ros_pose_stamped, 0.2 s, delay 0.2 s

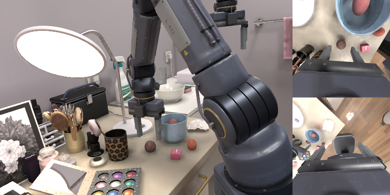R 443 37 305, 0 0 -100, 0 -100 0, 110. L 367 353 61, 0 0 -100, -64 -77 0, 63. Camera -369 434 396, 96 -11 -27, -14 -98 -11
right_pose: {position: {x: 0.4433, y: 0.0370, z: 0.3050}, orientation: {x: 1.000, y: 0.001, z: -0.001, w: 0.000}}
right_gripper: {position: 0.1100}
left_pose: {position: {x: 0.3673, y: 0.3531, z: 0.0609}, orientation: {x: -0.940, y: 0.342, z: -0.001, w: 0.000}}
left_gripper: {position: 0.0635}

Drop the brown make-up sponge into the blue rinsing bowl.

right_pose: {position: {x: 0.4438, y: 0.0370, z: 0.3048}, orientation: {x: 1.000, y: 0.001, z: -0.001, w: 0.000}}
left_pose: {position: {x: 0.3671, y: 0.3530, z: 0.0227}, orientation: {x: -0.940, y: 0.342, z: -0.002, w: 0.000}}
left_gripper: {position: 0.0455}
